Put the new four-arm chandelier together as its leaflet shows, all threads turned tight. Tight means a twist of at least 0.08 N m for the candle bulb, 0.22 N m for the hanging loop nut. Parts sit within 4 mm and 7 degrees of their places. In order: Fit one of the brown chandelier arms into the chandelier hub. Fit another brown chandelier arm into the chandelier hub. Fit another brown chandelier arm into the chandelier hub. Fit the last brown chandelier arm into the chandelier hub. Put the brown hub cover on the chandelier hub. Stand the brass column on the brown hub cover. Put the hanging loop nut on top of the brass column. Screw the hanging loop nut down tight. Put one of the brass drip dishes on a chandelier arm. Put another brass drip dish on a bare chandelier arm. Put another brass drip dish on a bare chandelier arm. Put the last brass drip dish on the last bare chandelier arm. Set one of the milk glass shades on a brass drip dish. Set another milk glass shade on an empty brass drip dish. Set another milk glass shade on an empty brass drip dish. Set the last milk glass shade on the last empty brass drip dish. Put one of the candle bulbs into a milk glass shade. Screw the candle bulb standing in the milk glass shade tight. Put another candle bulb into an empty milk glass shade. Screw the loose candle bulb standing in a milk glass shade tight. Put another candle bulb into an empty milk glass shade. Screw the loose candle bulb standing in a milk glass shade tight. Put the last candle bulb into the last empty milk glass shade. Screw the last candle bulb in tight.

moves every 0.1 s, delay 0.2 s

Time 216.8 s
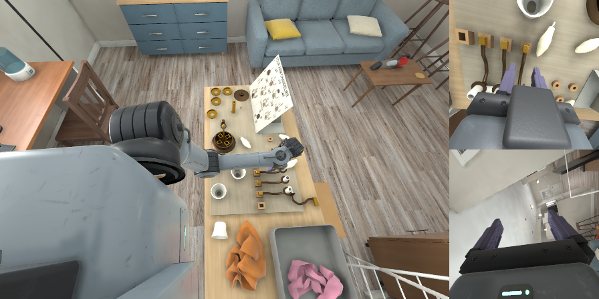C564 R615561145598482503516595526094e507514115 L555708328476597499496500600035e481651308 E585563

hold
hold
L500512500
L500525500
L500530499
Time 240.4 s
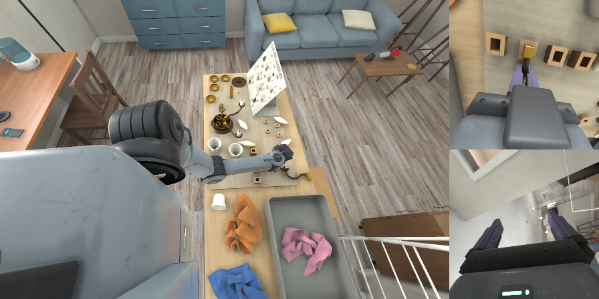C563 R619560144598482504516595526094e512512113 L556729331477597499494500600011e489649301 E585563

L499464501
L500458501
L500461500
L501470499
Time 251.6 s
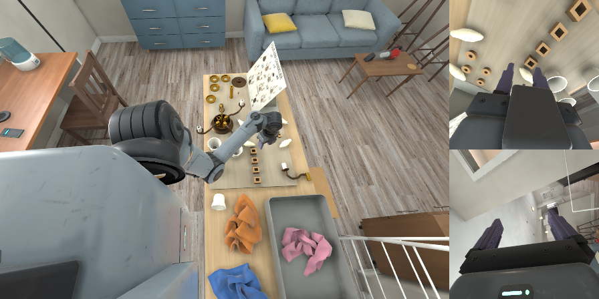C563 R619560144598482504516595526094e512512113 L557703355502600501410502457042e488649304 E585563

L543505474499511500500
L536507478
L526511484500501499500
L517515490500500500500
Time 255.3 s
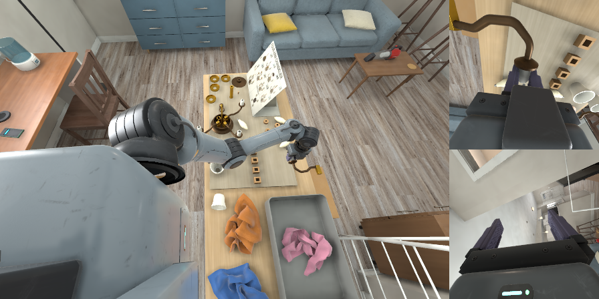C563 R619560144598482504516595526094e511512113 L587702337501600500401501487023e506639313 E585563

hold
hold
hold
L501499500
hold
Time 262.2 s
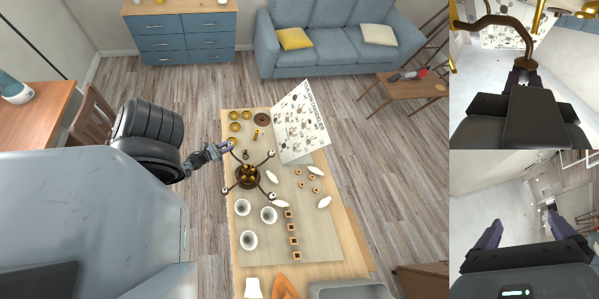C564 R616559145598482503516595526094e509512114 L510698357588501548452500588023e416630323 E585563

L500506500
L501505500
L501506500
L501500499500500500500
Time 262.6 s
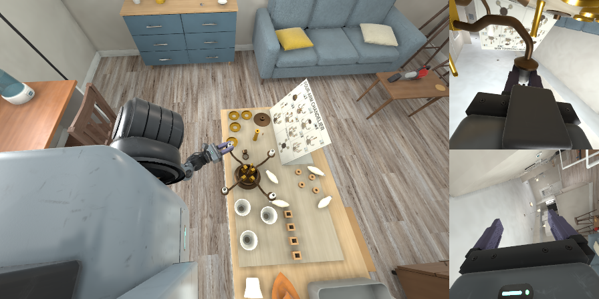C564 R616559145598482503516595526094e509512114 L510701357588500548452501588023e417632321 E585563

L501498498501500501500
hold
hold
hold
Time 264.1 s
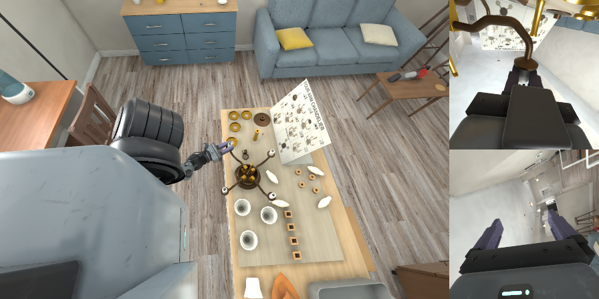C564 R616559145598482503516595526094e509512114 L510700357588500548452500588023e417631322 E585563

L501507499
L501499499500500500500
L501498498501500501500
hold
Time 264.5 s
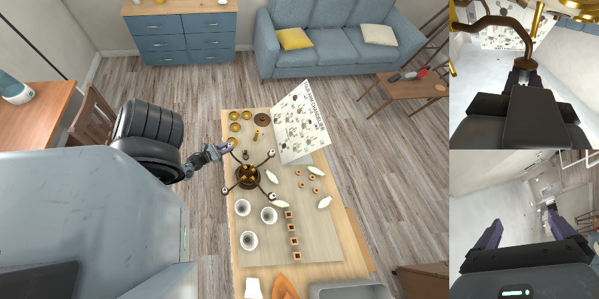C564 R616559145598482503516595526094e509512114 L510702357588499548452502588023e418633320 E585563

hold
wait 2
L501500499
L501498499500499501500
L501496499
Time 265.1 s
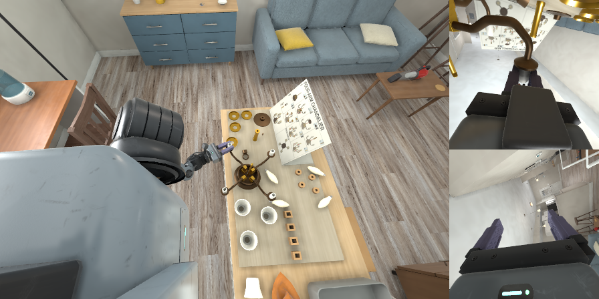C564 R616559145598482503516595526094e509512114 L510701357588500548452501588023e418632321 E585563

L501495499
L500496500
L499500500
L499504500
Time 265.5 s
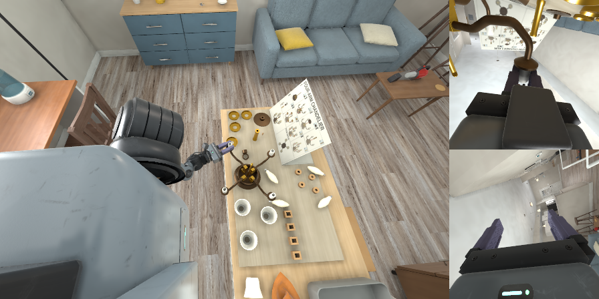C564 R616559145598482503516595526094e509512114 L510700357587501548452501587023e417631322 E585563

L500505500
L501505500
L501506500
L500507500
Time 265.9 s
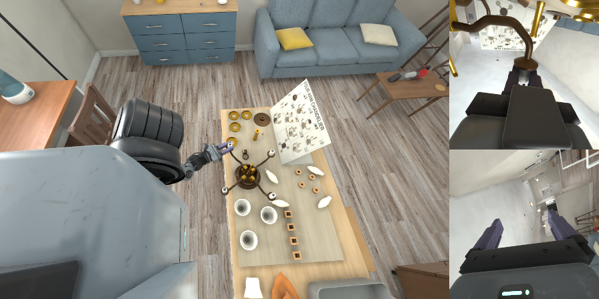C564 R616559145598482503516595526094e509512114 L510701357588500548452502588023e417632321 E585563

L500499499501500501500
hold
hold
hold
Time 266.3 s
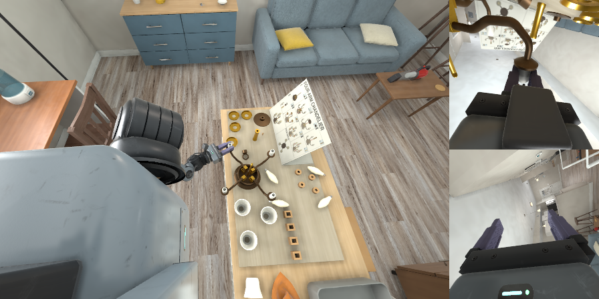C564 R616559145598482503516595526094e509512114 L510701357588500548452502588023e418633320 E585563

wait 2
L500499501502500501500
L500497501
L499495501
L499494501
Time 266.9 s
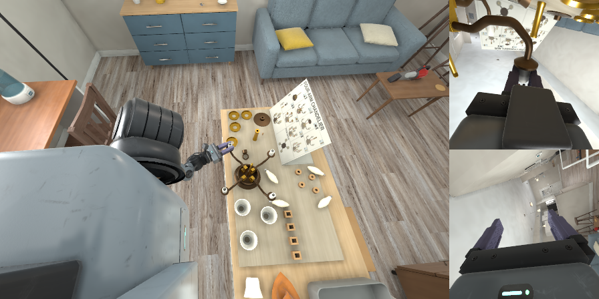C564 R616559145598482503516595526094e509512115 L510701357588500548452501588023e418632321 E585563

hold
L500501500
L500505499
L500506499
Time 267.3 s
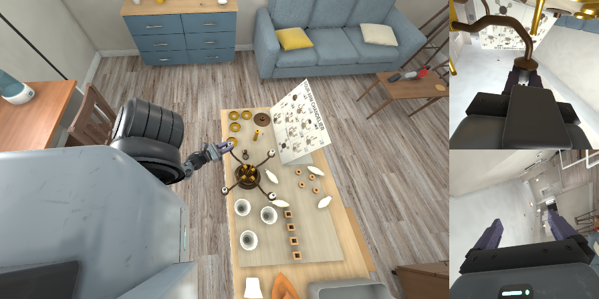C564 R616559145598482503516595526094e509512114 L510699357588500548452500588023e417631322 E585563

L501506500
L501506500
L500499499500500500500
L500496500
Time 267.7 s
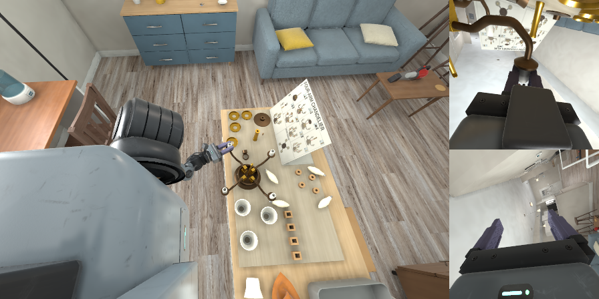C564 R616559145598482503516595526094e509512114 L510702357588500548452501588023e418632321 E585563

hold
hold
hold
hold
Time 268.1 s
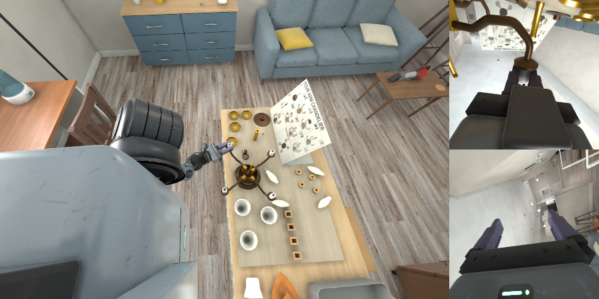C564 R616559145598482503516595526094e509512114 L510701357588500548452501588023e418632321 E585563

hold
L501501500500500500500
L501504500
L500505500
L500505500
L500506500
L500506500
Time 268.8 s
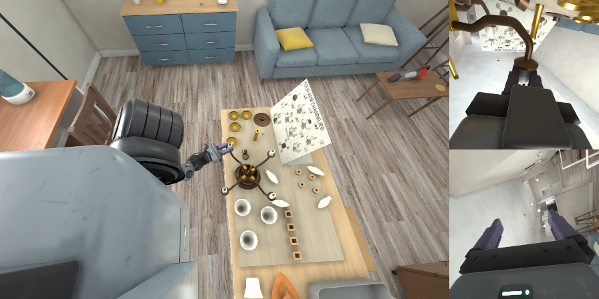C564 R616559145598482503516595526094e509512114 L510703357588500548452500588023e419633320 E585563

L500505500
L500505500
L500505500
L500505500
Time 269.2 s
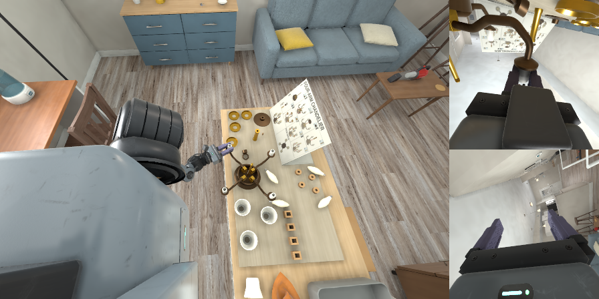C564 R616559145598482503516595526094e509512114 L510705357588500548452500588023e420635319 E585563

L500504500
hold
hold
hold
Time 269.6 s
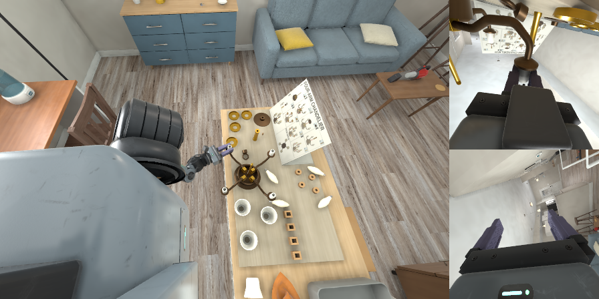C564 R616559145598482503516595526094e509512114 L510707357588500548452500588023e422637317 E585563

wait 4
L500500501500500500539
hold
L500500500
hold
hold
hold
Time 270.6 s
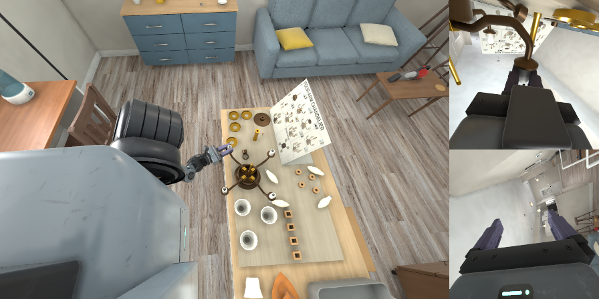C564 R616559145598482503516595526094e509512114 L510708357588500548452500588023e422637317 E585563

hold
hold
L500496500
L500482500
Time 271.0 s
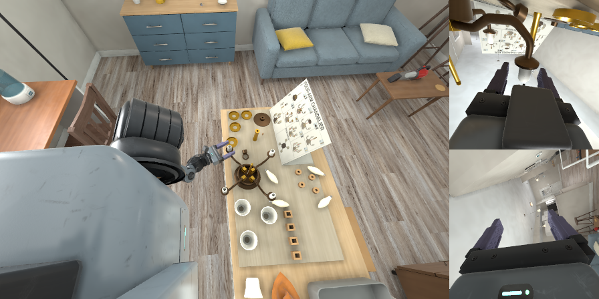C564 R616559145598482503516595526094e509512114 L510708357588500548452500588062e422637317 E585563

L499467501
L499457501
L500458500
L500475499500500500500
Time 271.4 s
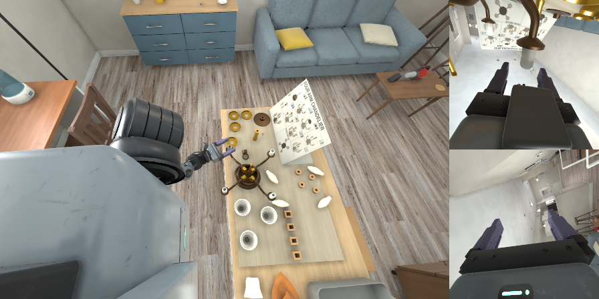C564 R616559145598482504516595526094e509512114 L509697357588500548452500588062e417631322 E585563

L500494500
hold
hold
L500500500
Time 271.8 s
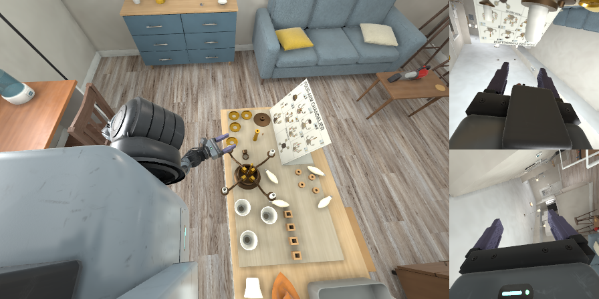C564 R616559145598482503516595526094e509512114 L509689357588501548452500588062e412623328 E585563

hold
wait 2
R500503500 L500503500
R500510500e501510500 L500510500e500510499
R500516500e499517501 L500517500e499517500
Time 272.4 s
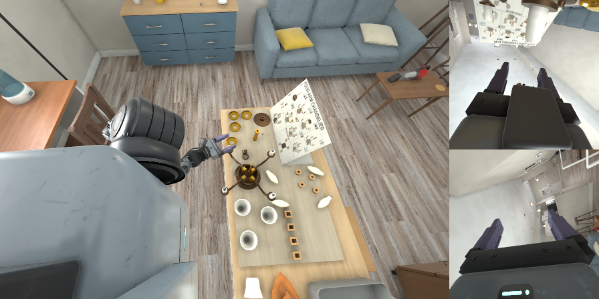C564 R616559145598482503516595526094e509512114 L509689357588500548452500588062e412624328 E585563

R500518500e497519501 L500518500e499519501
R500514500e498515501 L500514500e499515501
R500507500 L500507500e500508501
hold
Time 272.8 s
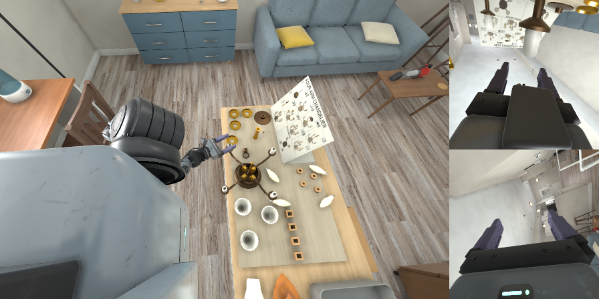C563 R616561145598482503516595526094e508513115 L510691358588500548452500588062e412625329 E585563

hold
hold
hold
L510497512496500499500
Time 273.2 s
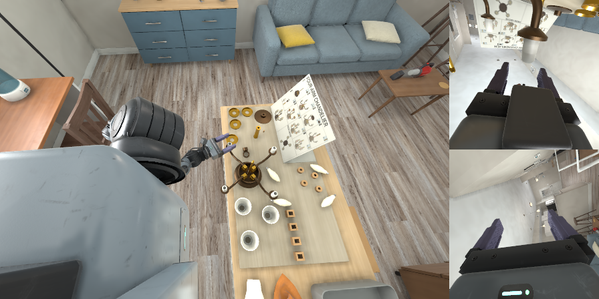C564 R621558146598482503517595525094e513510117 L516687360588500547453500588062e418622331 E585563

L521493525489499497500
L528490533478497494500
L528491533467495491500
L525493531462493489500
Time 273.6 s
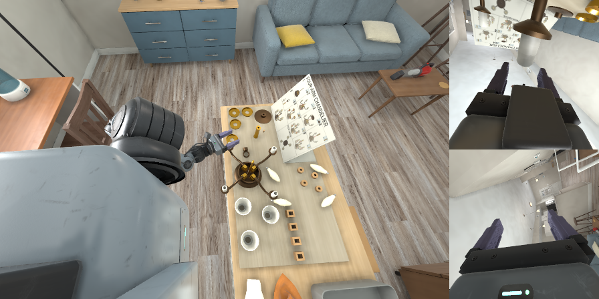C564 R621558147598482503517595526094e513510117 L522685367588503548452513587062e420621335 E585563

L522494528460491488500
L520495525459490488500
L518495523459488488500
L517496522460485487500
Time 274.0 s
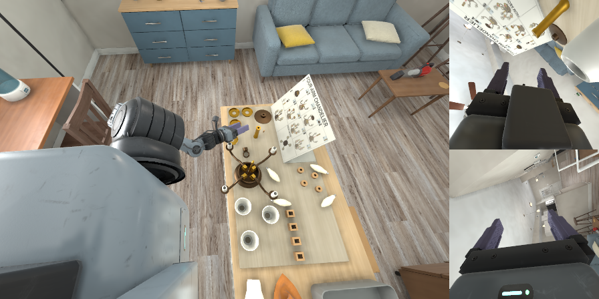C564 R621558146598482503517595526094e513510117 L533682380583518552450565557062e422618341 E585563

L517497521461484486500
L516499520461482486500
L516501521462481487500
L516504521463479486500
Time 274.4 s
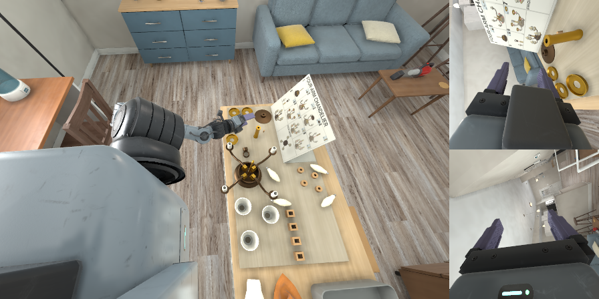C564 R621558146598482503517595525094e513510117 L541681390577534554461592497062e423618343 E585563

L516506521464477486500
L515508520466475486500
L515509520467474487500
L516512520468473486500
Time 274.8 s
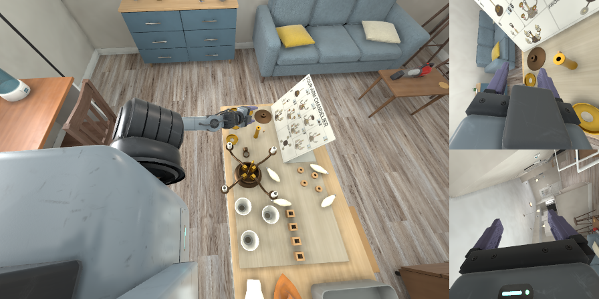C564 R621558146598482503517595526094e513510117 L548683399567550555491579439062e429625341 E585563

L517513522469472486500
L519515523470470487500
L520515526472469488500
L523517528476471489500
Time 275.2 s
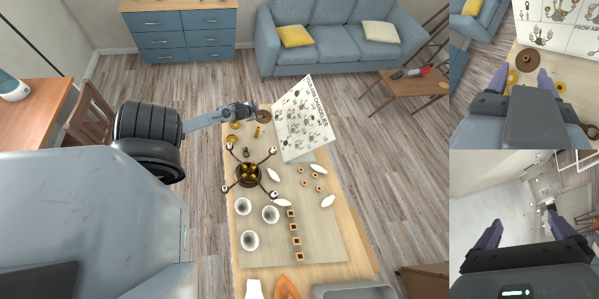C564 R621558146598482503517595525094e513510117 L556688409556563553536539415062e445636336 E585563

L525519530481475491500
L525519529488483494500
L522519528494491497500
L516520521
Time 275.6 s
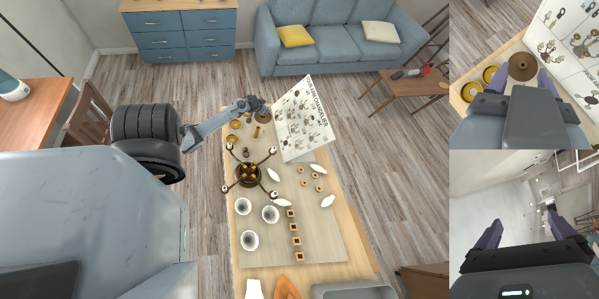C564 R621558146598482503517595525094e513510117 L566697421546573550572503431062e471642334 E585563

L509519513
L503512506
hold
hold
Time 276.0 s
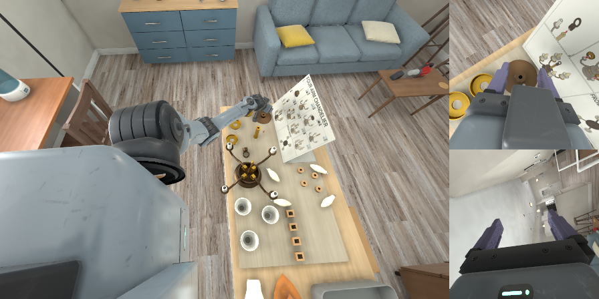C564 R621558146598482503517595526094e513510117 L573705428544575550575499434062e487636340 E585563

hold
hold
hold
L499513500
L499526499
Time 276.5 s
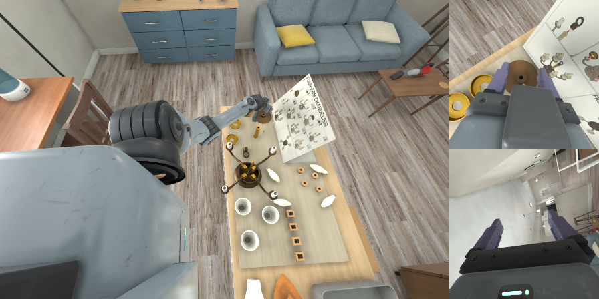C564 R621558146598482503516595525094e513510117 L573705429544574550575500434062e488636341 E585563

L500530498
L500527499
L500522500
L500517500
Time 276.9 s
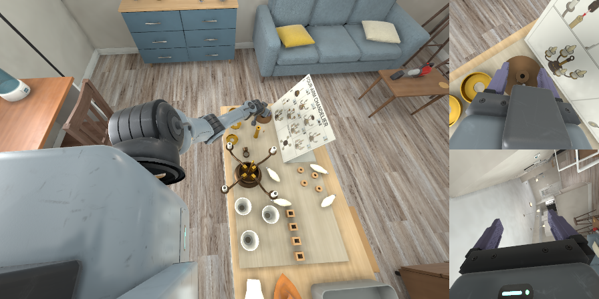C564 R621558146598482503517595525094e513510117 L573716428544574550575500434062e492634341 E585563

L500509501
hold
hold
hold
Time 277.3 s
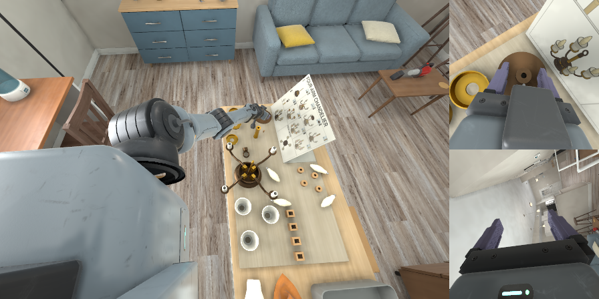C564 R621558146598482503517595526094e513510117 L573722429544574550575500434062e500629344 E585563

L500500499
hold
L500500500500500500460
L500500500500500500460
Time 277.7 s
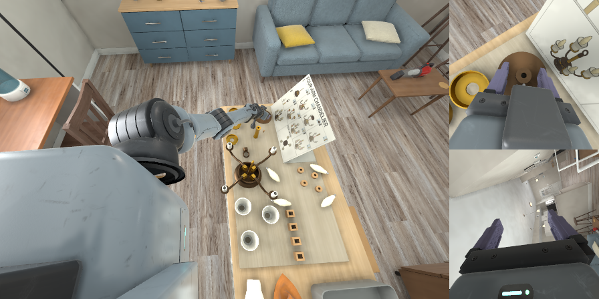C564 R621558146598482503516595526094e513510117 L573722428544574550575500434062e500629344 E585563

L500500500500500500460
hold
hold
L500500500500500500460
L500500500500500500466
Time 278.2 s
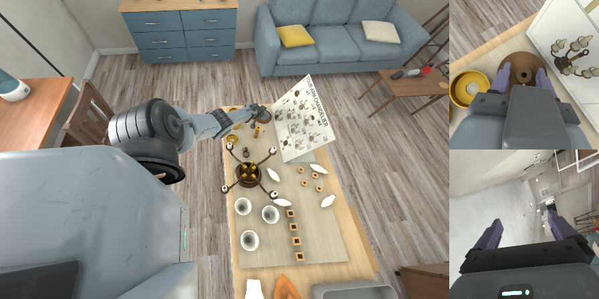C564 R621558146598482503516595526094e513510117 L573722428544574550575500434048e500629344 E585563

hold
L500492502
L500476506
L499462506
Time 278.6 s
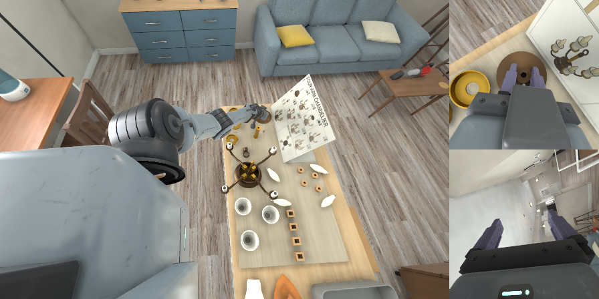C564 R621558146598482503516595526094e513510117 L573722428544574550575500434031e500629344 E585563

L497452501500499500500
L494451491
L490460471500498500500
L486470454500496500500
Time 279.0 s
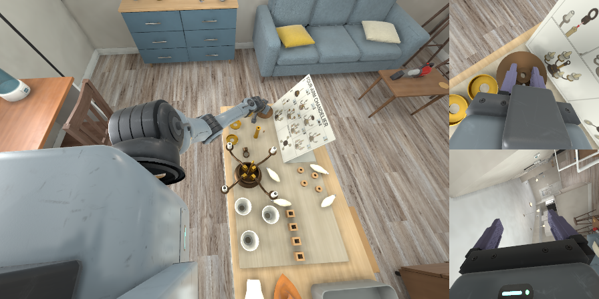C564 R621558146598482503516595526094e513510117 L572707430543575551576500435031e488635341 E585563

L483478444500495499500
L483480442500494499500
L483481442500493500500
L484481442500492500500
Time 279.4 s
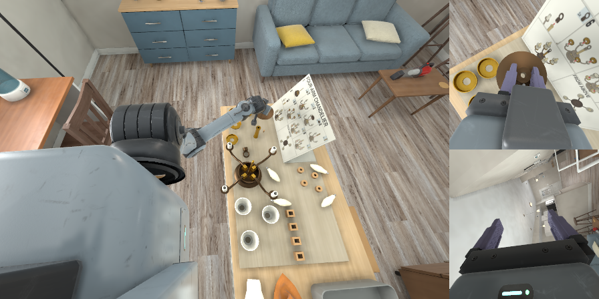C564 R621558146598482503516595525094e513510117 L566692412541574553579500438031e471644329 E585563

L484481442500492500500e464491507
L484482444500492500500
L487486454500494500500
L490489464500495500500
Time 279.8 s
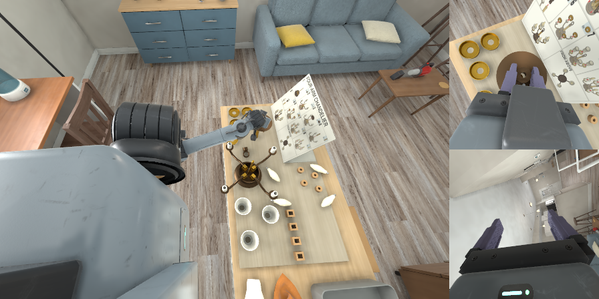C564 R621558146598482503516595525094e513510117 L558683386535574557585500448031e454644324 E585563

L492490467500496500500
L493490469500496500500e526454568
L492491471500496501500e537443569
L491491474500497501500e538444554
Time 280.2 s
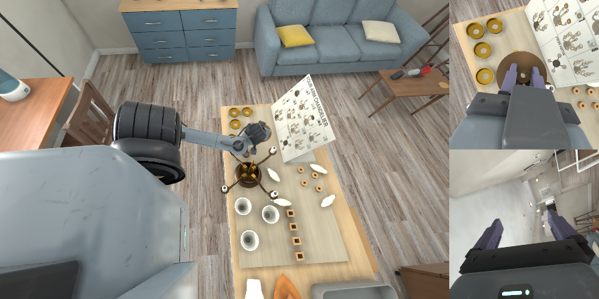C564 R621558146598482503516595525094e513510117 L553677368531574559589499454031e451633344 E585563

L490490474500497501500e532456534
L489490468500497501500e527467521
L488487460500497500500
L486486455500497500500
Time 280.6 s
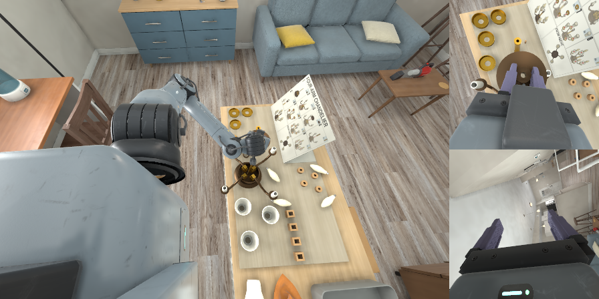C564 R621558146598482503517595526094e513510117 L548673355528575561591500459031e467609368 E585563

L487488457500498500500
L490494463
L494502473
L496506482
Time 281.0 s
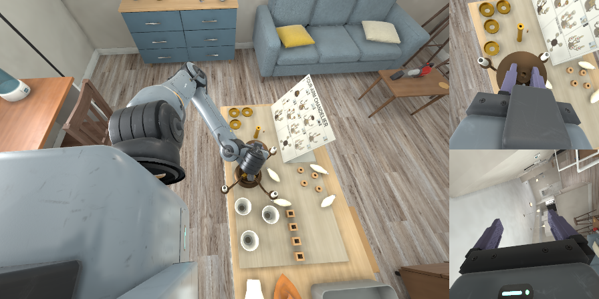C564 R621558146598482503517595525094e513510117 L542668336525575562593500462031e477604371 E585563

L498504492
hold
hold
hold
